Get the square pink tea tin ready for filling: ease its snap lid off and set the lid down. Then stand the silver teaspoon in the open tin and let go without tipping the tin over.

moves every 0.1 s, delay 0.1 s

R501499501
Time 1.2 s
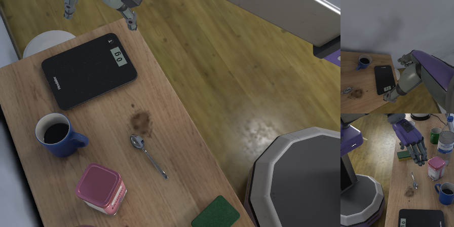C565 R472628355500600500403500525093t515490622i521603619m504605623r487605619l472601598e522589348

R501501498498500501500
R501505494496500502500
R500511486491499503500
R500518477486499505500
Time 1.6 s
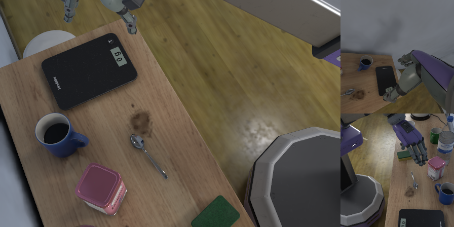C565 R472629353499600496403500525093t515490622i521603619m504605623r487605619l472602598e523590348

R499523471483499506500
R499526468481499507500
R498527468480499508500
R499528467480499508500
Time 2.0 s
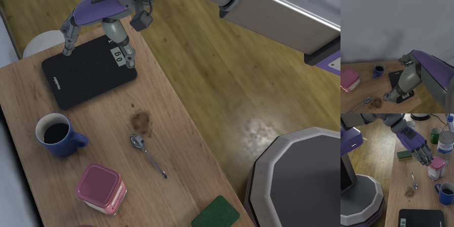C565 R471639340491596474403497523093t515490622i521603619m504605623r487605619l472602598e526600347

R499528467480499508500
R499527467480499507500
R498528467479499507500
R498528467480499507500
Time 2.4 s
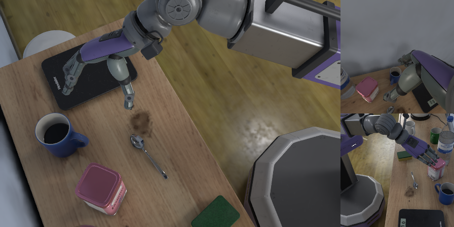C565 R470650326482584449403494523093t515490622i521603619m504605623r487605619l472602598e530617346

R498529466480499508500
R498528466480499508500
R498528467480499508500
R498527468481499507500
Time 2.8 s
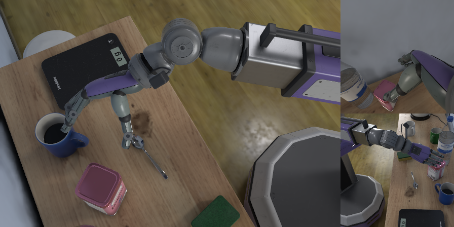C565 R468659313476568431403490524093t515490622i521603619m504605623r487605619l472602598e532635342

R499523473484499506500
R500516481488499504500
R501509490493500502500
hold
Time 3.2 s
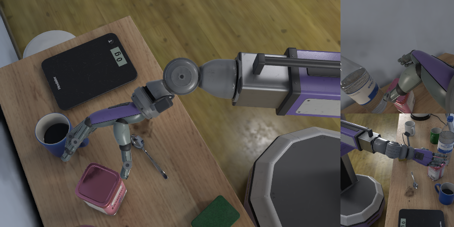C565 R467668301473548417404488525093t515490622i521603619m504605623r487605619l472602598e533650337

hold
R500499501
hold
hold
hold
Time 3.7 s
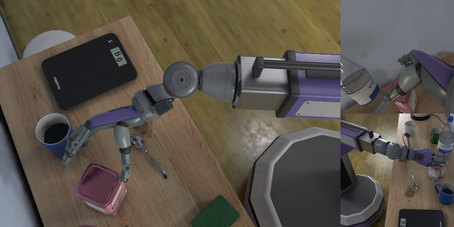C565 R467669301472547416404488525093t515490622i521603619m504605623r487605619l472602598e533652336

R502498501500500501500
hold
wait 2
Rt515497499i501509496m500508498r499507497l498504498
Rt518497498i502507497
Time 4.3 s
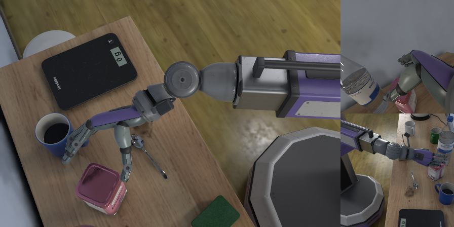C565 R467669301472547416404487525093t515490622i521603619m504605623r487605619l472602598e533652336

Rt516497498i502506497l499503498
Ri502507496
Ri501510495m500501500
Rt501500500i501512493
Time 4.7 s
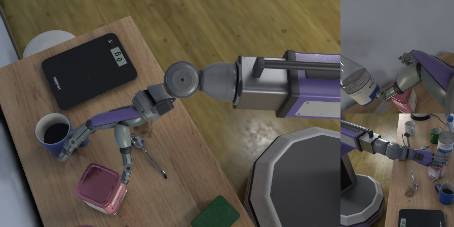C565 R467669301472547416404487525093t533487620i523612615m504613621r487612617l470605596e533652336

Ri501511493
hold
Ri501506495
Ri500505495
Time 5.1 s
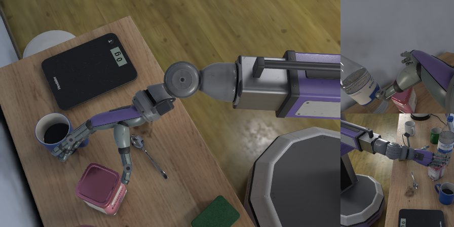C565 R467669301472547416404487525093t534487620i525625607m504613621r487612617l470605596e533652336

Ri500505495
hold
hold
R501508501
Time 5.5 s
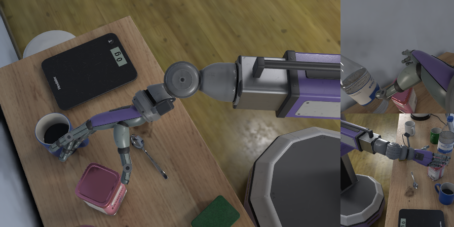C565 R467669301472547416404487525093t534487620i525631602m504613621r487612617l470605596e533652336

R501519501
R502533501
R502542501
R501544500
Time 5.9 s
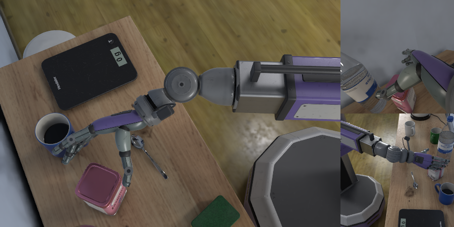C565 R467674301472547416404487525093t534487620i525632601m504613621r487612617l470605596e533658336

R500541499
R500533497
R500525496
R500517495
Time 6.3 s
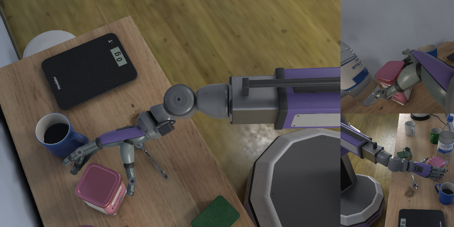C565 R467692300472547416404487525093t534487620i525632601m504613621r487612617l470605596e533672336

R500511496
R500505498
hold
hold
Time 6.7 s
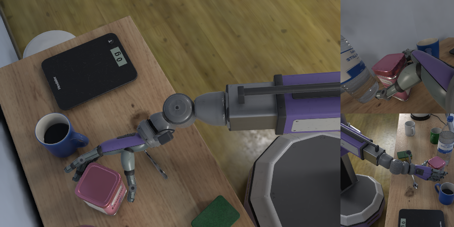C565 R467698298472547416404487525093t534487620i525632601m504613621r487612617l470605596e532676334

R501499501
hold
Rt500498499i499495504m500488502r500496501l501495503
Rt499502501i498495505m500484504r500490504l498494504
Rt498508501i499494505m499484503r498485505l496488506
Rt496507503i500489507m498488502r496484504l494493504
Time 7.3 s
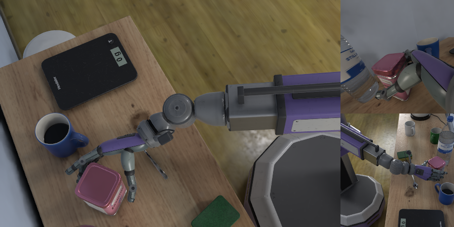C565 R467698298472547416404487525093t533487620i524628605m504601624r487606619l470600599e532676334

Rt496520506i503495504m498488501r497484503l495492504
Rt497527506i503495504m499489502r499484502l495493503
Rt498524504i502495504m500490501r501484501l496491503
Rt499519501i501493504m501490501r502484500l498490503
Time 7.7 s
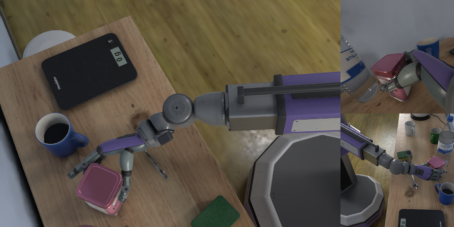C565 R467698298472547416404487525082t529508626i526620611m502590626r483586623l463590604e532676334

Rt497520500i500491505m501487500r502485500l501491502
Rt495524500i501491505m501488500r503485499l502492502
Rt495524500i501494503r503485499l503493501
Rt496525500i502496502l502495501
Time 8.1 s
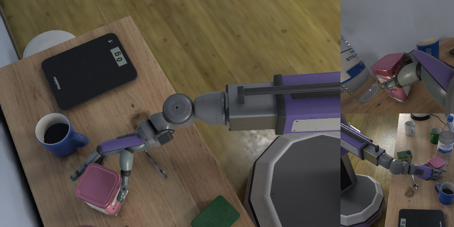C565 R467698299472547416404487525078t530508627i526614615m502589627r484584623l463579607e532676335

Rt497525500i501498501r502485499l503494501
R501500501500499499500i501499501l502495501
R502500504
R503502508t501525499l504492500
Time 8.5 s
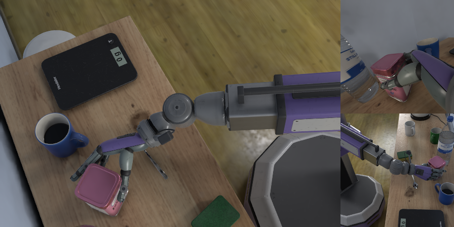C565 R467698299472547416404487525079t531508627i527614614m502589627r484584623l465574608e532676335

R503507507500500501500t500525500l504491500
R502512504501500503500t498524500l504493500
R502511501503500508500t491523501i500496502l501498500
R501508500505500513500t482522501l502497500
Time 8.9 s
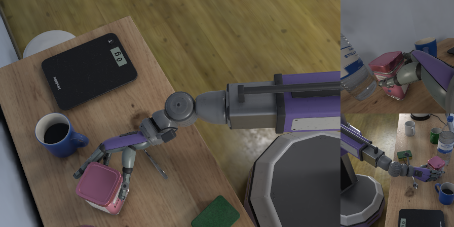C565 R468700301471547417404483524076t538510626i527614615m502588627r485583623l469566608e533678336

R501505500505501515500t476522500i501497501r501487499l501498500
R500503501505501514500
R500502501503500509500t498520499
Rt504522499i501498501m501488499
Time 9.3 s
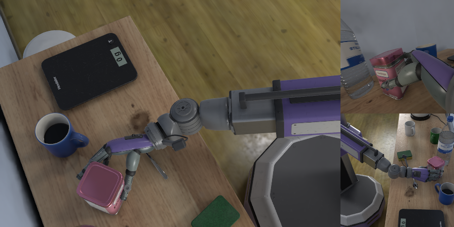C565 R468701301462546420409464523076t529509627i527611615m502589627r484581623l470564608e536684335

Rt507522498
Rt503521499
Rt496520500m501491500
Rt497484497i502507496m500512500r499513500l500514499
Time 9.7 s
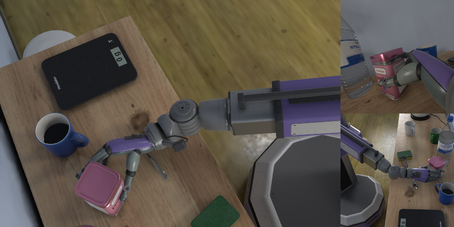C565 R468702301461545420410463523074t539511626i527612615m502586627r484577623l470564608e536686336

Rt495470493i503505497m500516499r499512500
Rt497469491i504505496m500516498r500516499l500514499
Rt500478492i500506496m500516497r501516497l502514497
Rt500489495i498509494m501514496r501515497l503514496
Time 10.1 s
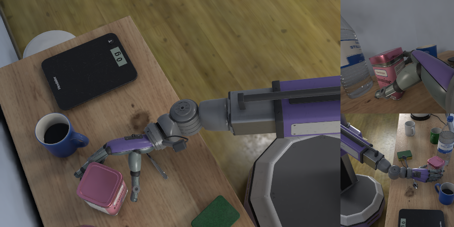C565 R468702301461545420410463523093t534483620i530618612m502602626r484591623l469579607e536685336

Rt500495497i498512492m501509497l504511497
Ri499510492r500506499l502509497
Rt500503501i498506495r501508497l500508497
Rt499507503m501500499r501508497l499508497
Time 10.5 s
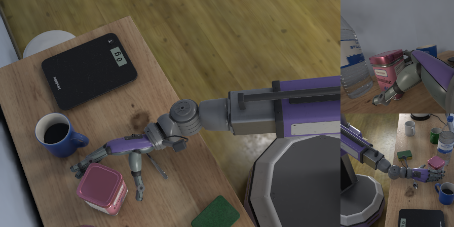C565 R468702301461545420410463523093t535476616i528631603m503613622r485605620l473593603e536685336

Rt499508504i498501499r502506497l498507496
Rt499507503l498507496
Ri499500500l498507496
hold
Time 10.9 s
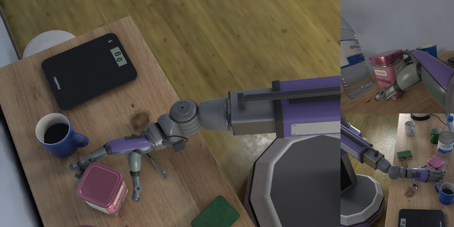C565 R468702301461545420410463523093t534485620i526632601m504613622r487612617l471602598e536685336

R501498501
R501490502t500501500
R502480504
R503469506500500501500
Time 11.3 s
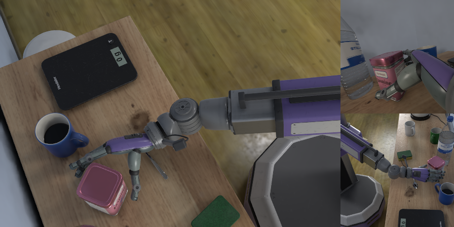C565 R468700301461546420410463522093t534486620i525632601m504613622r487612616l470605596e536685336

R503463507502499501500
R502457506505495501500
R501454504508492501500
R500457503509491502500
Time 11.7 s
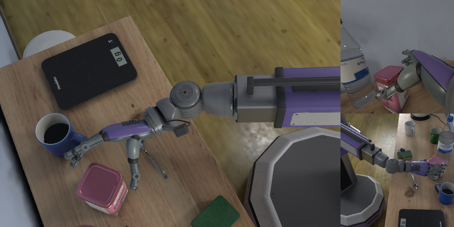C565 R469685303464549421409461517093t534487620i525632601m504613622r487612616l470605596e536673338

R500464502508493502500
R501480502504496501500
R501491501
hold
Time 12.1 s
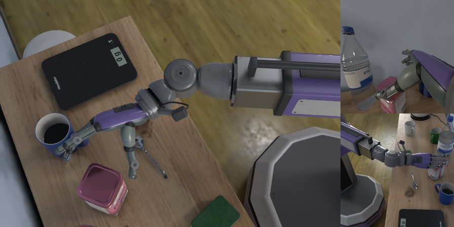C565 R469674304470556423409459506093t534487620i525632601m504613622r487612616l470605596e533659341

hold
hold
R501499500503497501500t485503501i496475516m500492501r501494503l502496502
R500499499506494501500t484503502
R499498498510490502500
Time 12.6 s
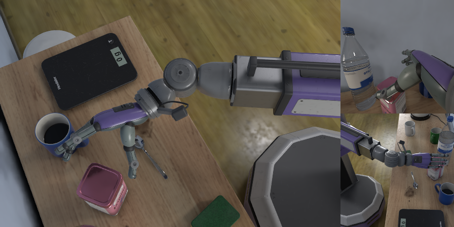C565 R469674304470556423409458504093t531487621i525628605m504612622r487611617l470605596e533659341

R499498497513488502500i499489505
R500497497514487502500r500499500
R500497497514486502500t497500500
R500497497515486502500
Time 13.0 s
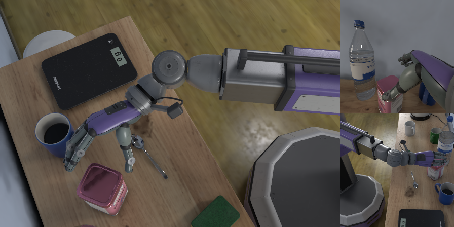C565 R468674302480568429411457484093t518490622i521605618m504605622r488606619l472601598e527654343

R499497496515486502500
R500497496514486502500
R500497496514486502500
R500497496515486503500
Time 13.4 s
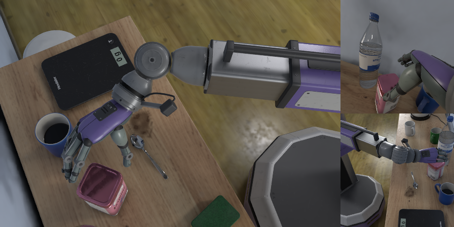C565 R468674301491581442418461459093t515490622i521604619m504605622r488606619l472601598e519647342

R500498496515487503500
R500497496514487502500
R500498495514487502500
R500498495514486502500
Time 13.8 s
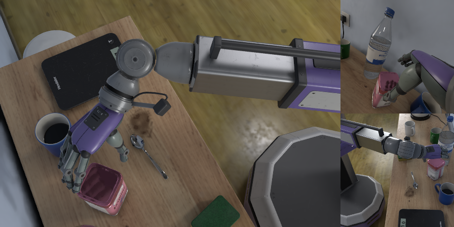C565 R468674300497591458429469437093t515490622i521604619m504605623r488606619l472601598e512640339

R501498495515486502500
R501498496515486502500
R501497495514486502500
R501498495514486502500
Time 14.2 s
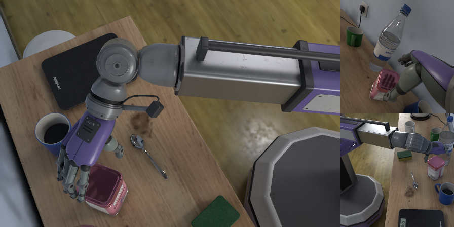C565 R468674298501597477443482420093t515490622i521604619m504605622r488606619l472601598e506634334

R501498496514487502500
R501498496512489502500
R501498498509492502500
R501499499
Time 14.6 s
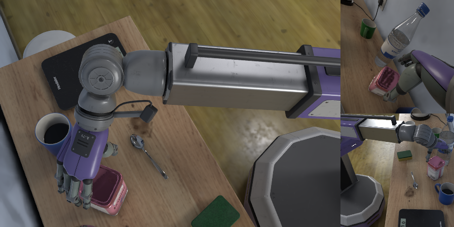C565 R468674297501600496459497409093t515490622i521604619m504605623r488606619l472601598e501629327

hold
hold
R501499501500500500500
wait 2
R501501500
R502505500
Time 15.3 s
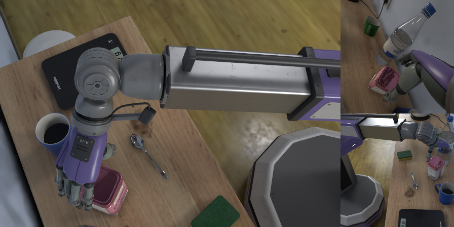C565 R468674297500600500462500407093t515490622i521604619m504605622r488606619l472601598e500628325

R502510500
R502514500
R501517500
R501518501
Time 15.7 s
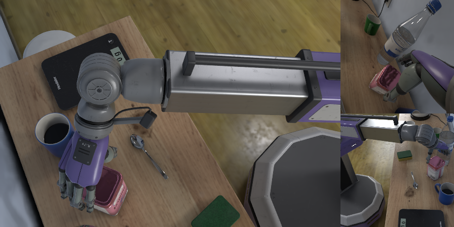C565 R468678296500600500462500407093t515490622i521604619m504605623r488606619l472601598e500631325

R501515501
R501509501
R501504501
R501501501
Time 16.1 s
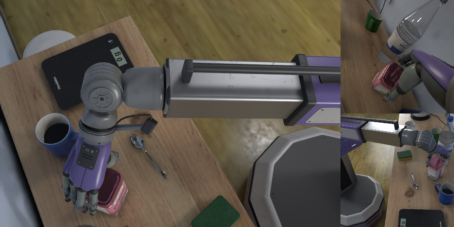C565 R468684296500600500462500407093t515490622i521604619m504605622r488606619l472601598e500637325

hold
hold
Rt500504500i500497501m500495500r500496500l500498502
Rt500507500i500494502m500492500r500492500l500496503
Rt500510500i500491503m500489501r500490500l500493504
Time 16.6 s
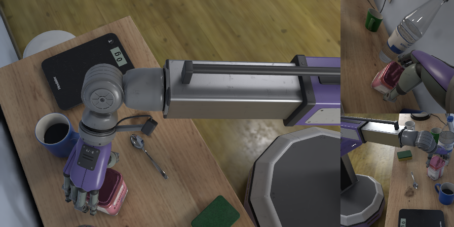C565 R468685296500600500462500407093t515492622i521602619m504603623r488603619l472601599e501637325

Rt500510499i500492502m500489500r500489500l500493503
Rt500510500i500492502m500495500r500495500l500493503
Rt500499500i500501500m500501500r500497500l500497501
Rt500504501i499500500m501500500
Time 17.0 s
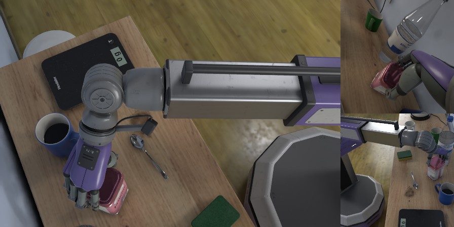C565 R468685296500600500462500407079t515500622i521594622m504594623r488593619l472592603e501637325

Rt500509501i500497500m500498500
Rt500511501i500496501
Rt500512500i500494501m500495500r500498500l500499501
Rt500514500i500491502m500492500r500497500l501496502
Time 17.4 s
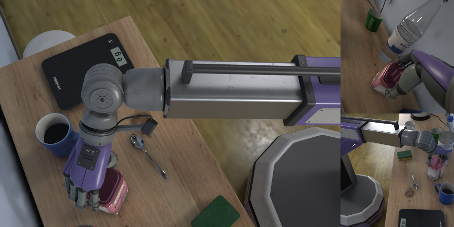C565 R468685297500600500462500407078t515502623i521595622m504595623r488593619l472592603e501637325

hold
Rr500497500
Ri500493501m500494500
R501495501r500497500
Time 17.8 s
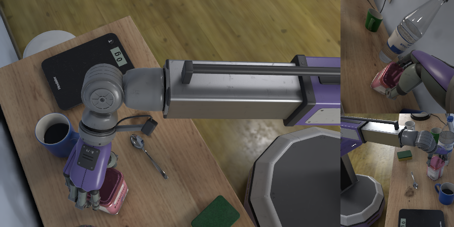C565 R468685296500600500462500407077t516501622i521593622m504593623r488592619l472588605e501637325

R501490501
R501485501
R502483501
R502483500
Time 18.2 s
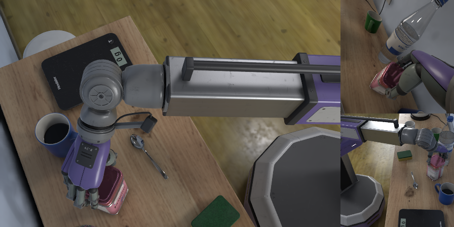C565 R468681297500600500462500407077t516501622i521593622m504593623r487591619l472588605e500635325

R501486500
R501492500
hold
hold
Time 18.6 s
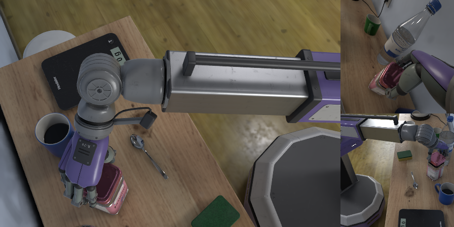C565 R468677296500600500462500407077t516501622i521593622m504593623r487591619l472588605e500631325

hold
R507499502500502500500
R514499502500506500500
R526498502500511500500
R534499500500515500500t499515500i500494501r500497501
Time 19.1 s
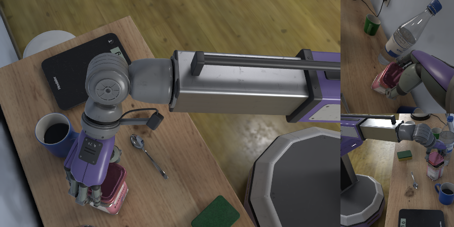C565 R471677297500600500459500409077t516501622i521593622m504593623r487591619l472588605e504631325

R538500496500518500500
R537501491500518500500
R535504486500518500500r501499500
R531508484500517500500
